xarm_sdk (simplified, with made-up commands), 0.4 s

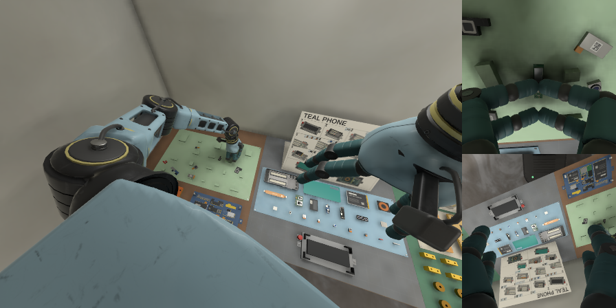R 280 -55 488, 0 0 -100, 0 100 0, 112, tips 19 -66 131, 19 66 131, -19 66 131, -19 -66 131. L 485 289 -1, 4 -17 -98, 98 21 1, 0, tips 19 7 110, 19 -8 110, -19 -7 109, -19 6 109. Base. Camera 110 43 717, 43 32 -84, 60 -80 0
right.set_servo_cartesian([279.5, -54.7, 488.0, -179.9, -0.1, -180.0])
right.set_gripper_position(850)
right.move_thumb(18.6, -65.8, 131.2)
right.move_index(18.6, 65.7, 131.2)
right.move_middle(-18.6, 65.7, 131.2)
right.move_ring(-18.6, -65.7, 131.2)
left.set_servo_cartesian([485.4, 288.8, -0.9, 179.7, 10.0, 101.9])
left.set_gripper_position(0)
left.move_thumb(18.6, 6.8, 109.9)
left.move_index(18.6, -8.2, 109.7)
left.move_middle(-18.6, -7.1, 109.0)
left.move_ring(-18.6, 6.3, 109.2)
base.move(0.0, 0.0, 0.0)

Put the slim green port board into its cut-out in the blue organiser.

right.set_servo_cartesian([280.2, -54.6, 487.8, -180.0, -0.1, -180.0])
left.set_servo_cartesian([485.2, 288.5, 4.5, 179.7, 10.0, 101.9])
left.move_thumb(18.6, 2.9, 105.6)
left.move_index(18.6, -0.9, 103.1)
left.move_middle(-18.6, -1.0, 103.4)
left.move_ring(-18.6, 1.1, 103.6)
base.move(0.2, 0.1, 0.0)
